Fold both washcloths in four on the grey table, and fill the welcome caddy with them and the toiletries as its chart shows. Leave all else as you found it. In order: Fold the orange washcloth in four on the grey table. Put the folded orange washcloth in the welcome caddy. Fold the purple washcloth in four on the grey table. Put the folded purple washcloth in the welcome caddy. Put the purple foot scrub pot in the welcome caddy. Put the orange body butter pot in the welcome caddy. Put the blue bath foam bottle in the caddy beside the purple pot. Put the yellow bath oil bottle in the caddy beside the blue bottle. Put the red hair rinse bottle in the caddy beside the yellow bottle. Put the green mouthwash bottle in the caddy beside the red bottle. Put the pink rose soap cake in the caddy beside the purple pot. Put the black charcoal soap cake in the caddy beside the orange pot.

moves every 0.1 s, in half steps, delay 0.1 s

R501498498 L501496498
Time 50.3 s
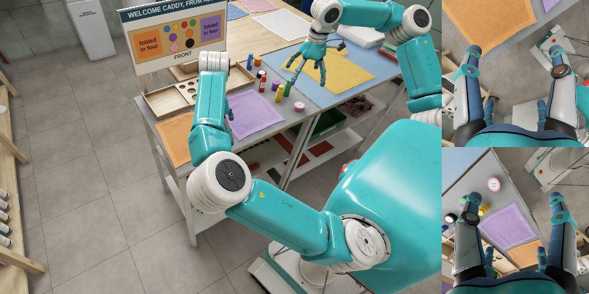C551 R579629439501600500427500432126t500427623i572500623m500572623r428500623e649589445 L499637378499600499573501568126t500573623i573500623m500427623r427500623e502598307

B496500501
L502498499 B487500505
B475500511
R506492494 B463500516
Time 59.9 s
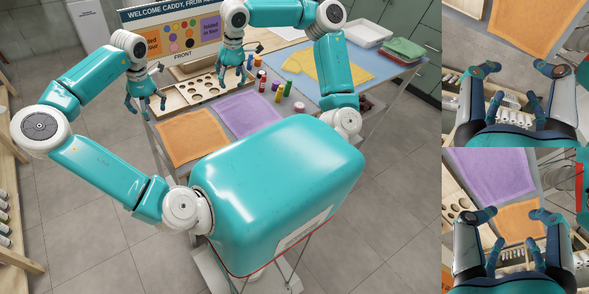C551 R512629427500600500443500418066t500455623i535500623m500535623r465500623e582585443 L446637398500600500599500515068t500545624i537500624m500463624r463500624e414596335

R493512444500476500500t500512500i495500500m500495500r505500500 L544500474500524500500t500488499i494500499m500506499r506500499
R493518442498476501500t500512500i495500500m500495500r505500500 L544502474500524500500t500487499i494500499m500506499r506500499
R492528448498478501500t500509500i499500500m500499500r501500500 L544504472499522498500t500488500e504494499
R494536454500480500500t500507498i485500495m500485495r515500495 L544508474499524498500t500493498i486500496m500514496r514500496e504494499
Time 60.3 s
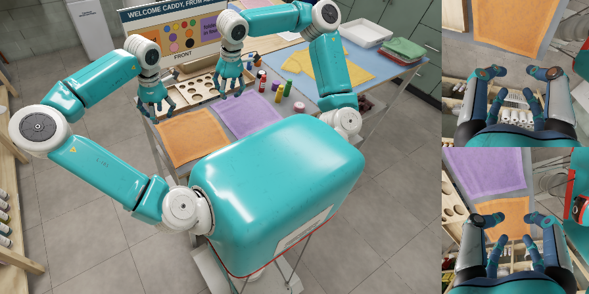C551 R511633415500600500458500409044t500470623i527500623m500527623r473500623e578585442 L456638393499600500600501497044t500530623i527500623m500473623r473500623e414595334

R497542463500484500500t500503500i498500500m500498500r502500500 L542518475500524500500t500498500i498500500m500502500r502500500
R498544471500488500500t500508497i490500496m500490496r510500496e484510503 L542526475500522500500t500493498i492500497m500508497r508500497
R499546482500492500500t500517493i480500490m500480490r520500490e487510504 L539534478499520498500t500483494i482500491m500518491r518500491
R498546488t500500501i505500502m500505502r495500502e487514506 L532540480499518498500t500499500i499500500m500501500r501500500
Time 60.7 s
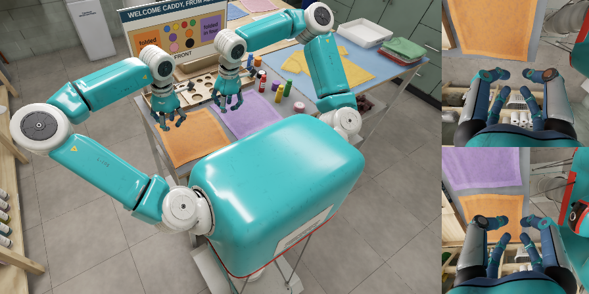C551 R510642408500600500468500405026t500478621i517500620m500518620r482500620e573587442 L465643388500600500598500480027t500522622i519500621m500481621r481500621e415595335

R500546492500498500500e488518510 L523544485500514500500t500506503i510500504m500490504r490500504
R501546496e490518509 L517546488500508500500
R501546498e490518509 L512546492500506500500
R499544498e490518509 L506546494
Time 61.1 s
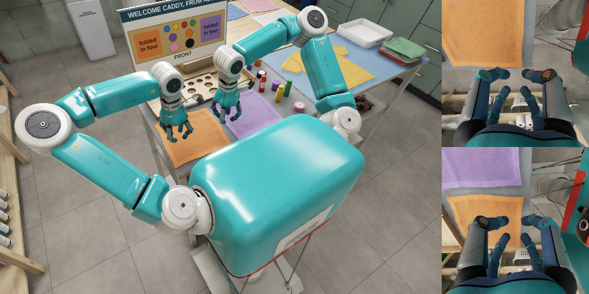C551 R509651407500600500470500405032t500477623i522500623m500522623r478500623e571591443 L469652385500600500596500472031t500523623i521500622m500479622r479500622e414598337

R500544500i501500500m500501500r499500500e490518509 L503544497
R502544499e490520509 L504544499
R501544498e490520509 L502544499
R501544498e490518507 L501542498
